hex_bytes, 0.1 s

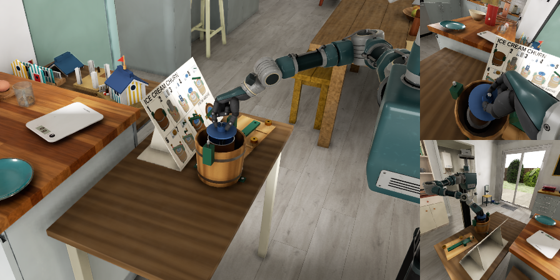R 50 694 1100, -18 92 -34, -90 -2 43, 11, tips 15 29 124, 15 65 125, 6 45 63, -10 43 56, -22 42 51. Base. Camera 890, 1 56 83, 100 -2 0

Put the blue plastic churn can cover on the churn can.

7F380081D800800800FFF800800800800800800800800800800800800800800800800800800
